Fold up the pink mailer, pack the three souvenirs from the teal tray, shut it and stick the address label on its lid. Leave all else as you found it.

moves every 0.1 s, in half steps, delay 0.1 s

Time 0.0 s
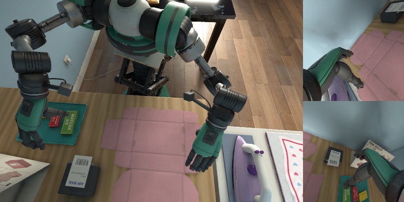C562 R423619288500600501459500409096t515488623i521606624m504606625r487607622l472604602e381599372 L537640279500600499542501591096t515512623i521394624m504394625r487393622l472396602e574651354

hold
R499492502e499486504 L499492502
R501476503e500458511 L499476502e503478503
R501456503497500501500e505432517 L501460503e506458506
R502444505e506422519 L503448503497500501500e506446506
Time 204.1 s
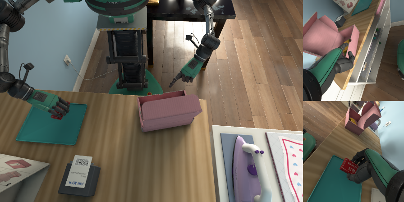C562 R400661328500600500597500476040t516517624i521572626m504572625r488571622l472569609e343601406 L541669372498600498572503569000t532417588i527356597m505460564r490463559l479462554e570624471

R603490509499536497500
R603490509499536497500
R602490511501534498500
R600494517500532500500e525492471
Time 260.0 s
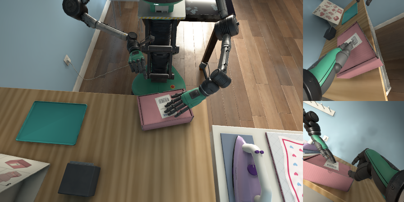C562 R491653366529563428505424435011t515528624i515565626m506543574r490540566l479539559e400620448 L539673337498600497595503530031t555396574i527356596m500345600r482355597l460378585e591630421

R500504494 Lm495521518
hold
Lm496521519
Lm497521518
L509512499
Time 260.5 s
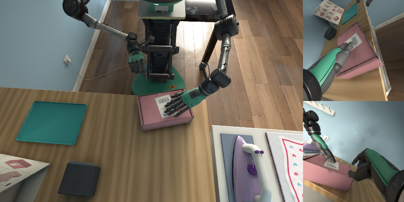C562 R491653366529563428505424435011t515528624i515565626m506543574r490540566l479539559e400620448 L539673337498600497595503530030t555396574i527356596m501346601r482355597l460378585e591630421

L509494499m498521519
L507482498m498521518
L506480500m499518515
L515488495509494488500m499513510
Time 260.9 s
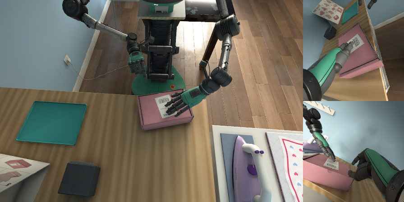C562 R491654365529564429505424435011t515528624i515565626m506543574r490540566l479539559e400620448 L540669337500600499595500531024t555396574i527356596m500357612r482355597l460378585e591628420

L526500480510492484500m500509506
L528516476510492484500m500504503
L517534487m500505504
L510544495505496491500m497504503
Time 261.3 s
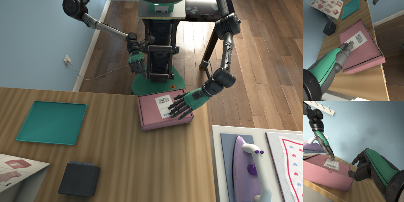C562 R491653366529563428505424435011t515528624i515565626m506543574r490540566l479539559e400620448 L543668334505600503594494534026t555396574i527356596m507355610r482355597l460378585e589625417

L506550500m494504504
L503546499m494506506
L502536501m493510510
L502520501r500501501
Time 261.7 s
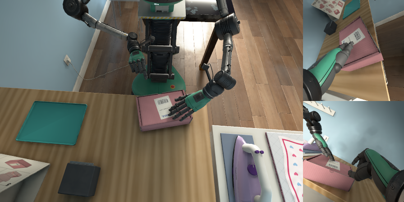C562 R491653366529563428505424435011t515528624i515565626m506543574r490540566l479539559e400620448 L544672333502600501594497535031t555396574i527356596m507344599r482355597l460378585e589626418

L501500503m493514514
L500486500m493514514r500501502
L503482499m494513513r500499500
L494488521
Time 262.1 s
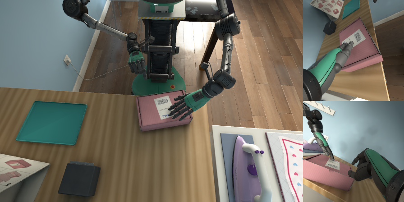C562 R491654365529564429505424435011t515528624i515565626m506543574r490540566l479539559e400620448 L543669333505600503594494535028t555396574i527356596m503350605r482356598l460378585e589626417

L478502562m498508508
L474518571m499504504
L486532544m504503503
L496542516m507503503r500499499
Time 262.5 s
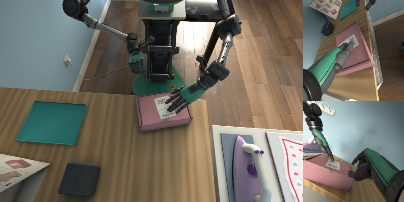C562 R491653365529563429505424435011t515528624i515565626m506543574r490540566l479539559e400620448 L540669343507600503593493536028t555396574i527356596m494351606r482355597l460378585e593630422

L498544506m510507507
L498542506m511507507r501499499
Lm511510511
L495518507m511510512r500501501
